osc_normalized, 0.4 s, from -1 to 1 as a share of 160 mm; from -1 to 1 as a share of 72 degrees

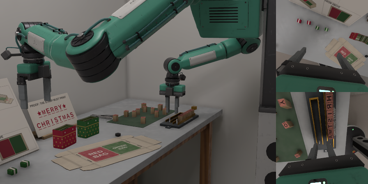R 342 -381 66, 0 -1 -100, -100 10 -1, 31. L 593 303 234, 0 0 -100, 0 -100 0, 110. Base. Camera -117 1284 486, 35 -92 -19, -94 -35 -1

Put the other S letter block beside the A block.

[0.466, 0.155, -0.015, 0.000, 0.004, 0.120, 0.44, 0.002, 0.001, -0.002, 0.000, 0.000, 0.000, -1.00, 0.000, 0.000, 0.000]
